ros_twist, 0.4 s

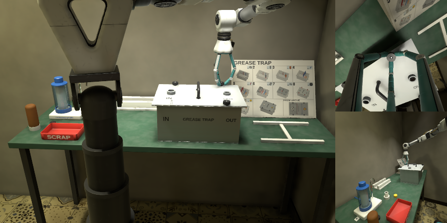R 441 -568 197, 0 0 -100, -99 -14 0, 22, tips 0 -17 199, 15 9 199, -15 9 199. Base. Camera -801 -38 610, 90 -19 -39, -22 -98 -1

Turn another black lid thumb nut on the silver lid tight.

twist: {linear: {x: 0.001, y: 0.000, z: 0.000}, angular: {x: 0.01, y: -0.01, z: -2.06}}
gripper: {position: 0.007}
thumb: {thumb_x: 0.000, thumb_y: 0.000, thumb_z: 0.000}
index: {index_x: 0.000, index_y: 0.000, index_z: 0.000}
middle: {middle_x: 0.000, middle_y: 0.000, middle_z: 0.000}
cmd_vel: {linear: {x: 0.000, y: 0.000}, angular: {z: 0.000}}
